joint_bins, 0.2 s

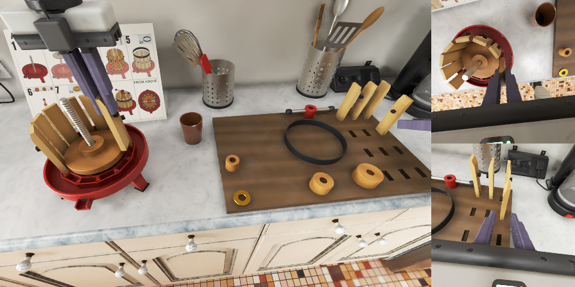R joints 13 49 21 92 61 -70 -18, 572 -529 97, 78 10 -62, 12 -99 0, 34. L joints 122 41 -103 92 -66 97 56, 467 216 224, 0 0 -100, 11 -99 0, 11. Torso joints 384. Base. Head 1 46. Camera 150 1 456, 69 1 -72, 1 -100 0

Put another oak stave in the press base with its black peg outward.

136 126 119 119 125 133 126 68 124 127 127 123 125 125 124 0 128 128 128 128 128 128
